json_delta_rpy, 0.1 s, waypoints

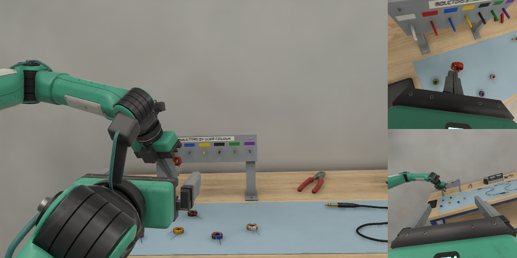R 556 -26 280, 13 99 -7, 99 -13 -3, 110. L 514 532 112, 32 37 -87, 86 -49 11, 0. Camera 665 -657 485, -8 97 -21, 100 7 -4

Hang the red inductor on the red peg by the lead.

{"right": {"position": {"x": 0.1, "y": -0.1, "z": -0.2}, "rotation": {"roll": 0.1, "pitch": -0.1, "yaw": 0.0}}, "left": {"position": {"x": -5.2, "y": 36.6, "z": -1.2}, "rotation": {"roll": 7.9, "pitch": -5.7, "yaw": 19.9}, "grip": 0.03}}
